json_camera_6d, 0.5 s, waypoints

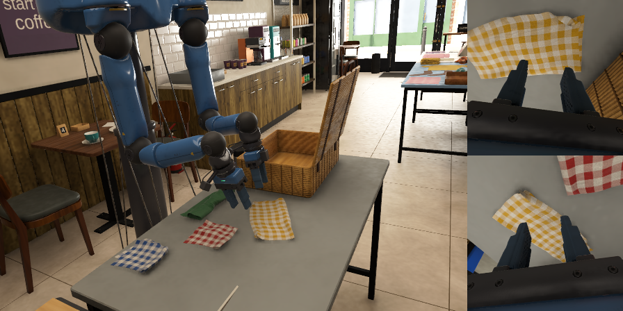R 22 154 1145, 36 84 40, -77 3 64, 43. L 100 96 1290, 24 95 20, 37 -28 89, 47. Base. Camera 1451, -7 -94 -34
{"right": {"position": [0.022, 0.154, 1.145], "rotation": [-0.525, 0.536, -0.661, -0.769, 0.033, 0.638], "gripper": 0.043}, "left": {"position": [0.100, 0.096, 1.290], "rotation": [-0.899, 0.140, 0.415, 0.366, -0.278, 0.888], "gripper": 0.047}, "base": [0.000, 0.000, 0.000]}

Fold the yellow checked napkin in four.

{"right": {"position": [0.019, 0.146, 1.156], "rotation": [-0.650, 0.518, -0.557, -0.679, -0.065, 0.731], "gripper": 0.050}, "left": {"position": [0.116, 0.096, 1.275], "rotation": [-0.659, -0.039, 0.751, 0.726, -0.297, 0.620], "gripper": 0.053}, "base": [0.000, 0.000, 0.000]}
